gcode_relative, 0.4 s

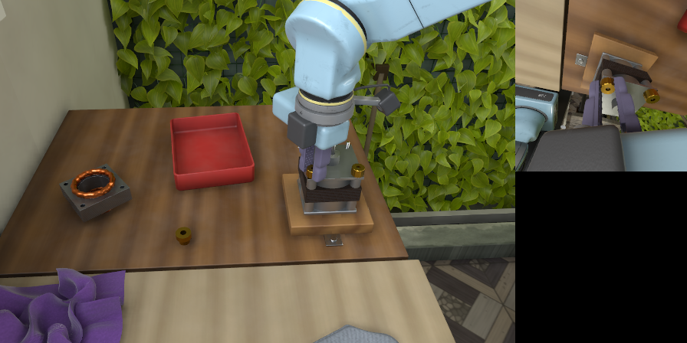R 510 -222 106, 0 0 -100, 51 -86 0, 16. Camera 618 214 463, -5 -77 -63, -100 6 1

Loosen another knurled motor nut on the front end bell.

G91 G1 X-2.9 Y-5.2 Z0.1 A-0.1 B-0.3 C46.1 S0.0
